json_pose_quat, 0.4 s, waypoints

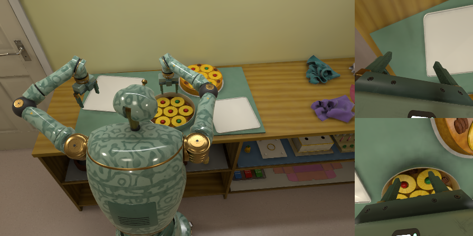R 640 -103 76, -1 -1 -100, 9 -100 1, 73. L 486 307 167, 0 1 -100, 89 -46 0, 110. Base. Camera -464 -189 1078, 67 3 -75, 2 -100 -2
{"right": {"position": [0.640, -0.103, 0.076], "rotation": [0.005, 0.999, 0.046, -0.006], "gripper": 0.073}, "left": {"position": [0.486, 0.307, 0.167], "rotation": [0.003, -0.855, -0.518, -0.001], "gripper": 0.110}, "base": [0.000, 0.000, 0.000]}

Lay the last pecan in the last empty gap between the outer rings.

{"right": {"position": [0.637, -0.152, 0.142], "gripper": 0.110}, "left": {"rotation": [0.003, -0.855, -0.518, -0.002]}}
